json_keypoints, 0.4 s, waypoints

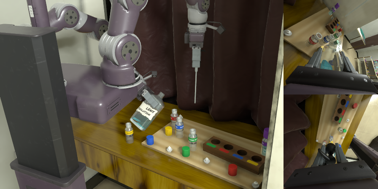R 376 -330 356, -1 2 -100, -97 -26 0, 30. L 384 -150 131, -34 -81 -48, -79 -3 61, 56. Base. Camera -734 -704 770, 79 44 -42, 46 -88 -6
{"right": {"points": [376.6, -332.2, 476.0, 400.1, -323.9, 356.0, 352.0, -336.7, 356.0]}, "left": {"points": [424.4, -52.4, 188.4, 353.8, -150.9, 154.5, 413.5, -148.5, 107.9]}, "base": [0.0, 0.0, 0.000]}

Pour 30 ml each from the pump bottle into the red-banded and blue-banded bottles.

{"right": {"points": [364.5, -441.7, 464.0, 384.0, -449.5, 343.8, 343.2, -433.4, 344.2]}, "left": {"points": [429.9, -79.0, 195.1, 356.9, -171.5, 154.9, 398.2, -158.4, 104.6]}}
